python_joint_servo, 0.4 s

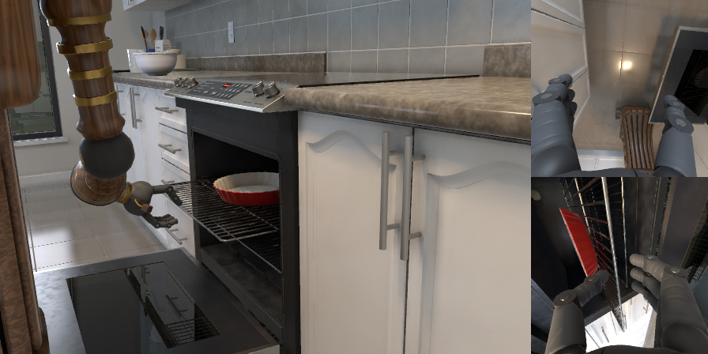R joints 1 6 73 -57 -73 -76, 460 -489 572, 14 -86 -50, 0 50 -86, 32, tips 0 -26 145, 23 23 146, 0 24 147, -23 25 146. L joints 49 0 57 0 -106 90, 699 237 788, 0 0 -100, 0 -100 0, 126, tips 0 76 145, 23 -74 147, 0 -74 147, -23 -74 147. Torso joints 656. Camera -820 -133 975, 87 -44 -24, -46 -89 -3
right.servo_j([0.020, 0.108, 1.270, -0.987, -1.271, -1.332])
right.gripper.move(0.032)
right.move_thumb(0.000, -0.026, 0.145)
right.move_index(0.023, 0.023, 0.146)
right.move_middle(0.000, 0.024, 0.147)
right.move_ring(-0.023, 0.025, 0.146)
left.servo_j([0.861, 0.000, 0.988, -0.001, -1.849, 1.570])
left.gripper.move(0.126)
left.move_thumb(0.000, 0.076, 0.145)
left.move_index(0.023, -0.074, 0.147)
left.move_middle(0.000, -0.074, 0.147)
left.move_ring(-0.023, -0.074, 0.147)
torso.move(0.656)

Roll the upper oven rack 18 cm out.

right.servo_j([-0.041, 0.147, 1.604, -0.635, -1.432, -1.558])
right.gripper.move(0.055)
right.move_thumb(0.000, -0.037, 0.145)
right.move_index(0.023, 0.036, 0.147)
right.move_middle(0.000, 0.036, 0.146)
right.move_ring(-0.023, 0.035, 0.147)
